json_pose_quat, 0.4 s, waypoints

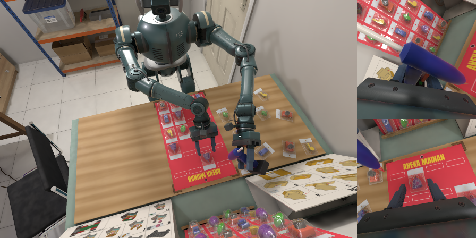R 682 34 906, 59 1 -81, 0 -100 -1, 56. L 808 131 1000, 89 -33 -30, -38 -20 -90, 43. Base. Camera 941 -120 1661, -51 9 -86, 24 97 -5
{"right": {"position": [0.682, 0.034, 0.906], "rotation": [0.005, -0.951, 0.004, -0.308], "gripper": 0.056}, "left": {"position": [0.808, 0.131, 1.000], "rotation": [0.253, -0.563, 0.579, -0.533], "gripper": 0.043}, "base": [0.000, 0.000, 0.000]}

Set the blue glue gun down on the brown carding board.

{"right": {"position": [0.657, -0.069, 0.925], "rotation": [0.074, -0.927, -0.208, -0.303], "gripper": 0.067}, "left": {"position": [0.768, 0.044, 0.993], "rotation": [0.126, -0.571, 0.582, -0.565], "gripper": 0.041}}
